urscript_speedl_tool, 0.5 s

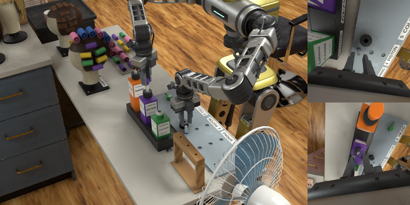R -94 960 1550, 0 100 0, 58 0 81, 23. L 55 1130 1488, 0 100 -1, 90 0 43, 25. Base. Camera 1979, -4 57 82, 100 7 0

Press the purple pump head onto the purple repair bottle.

speedl(in_tool([-0.003, 0.001, 0.047, 0.00, 0.01, 0.01]), a=5) # right
rq_move(255) # right
speedl(in_tool([0.000, 0.000, 0.000, 0.00, 0.00, 0.00]), a=5) # left
rq_move(198) # left
set_base([0.000, 0.000, 0.000])
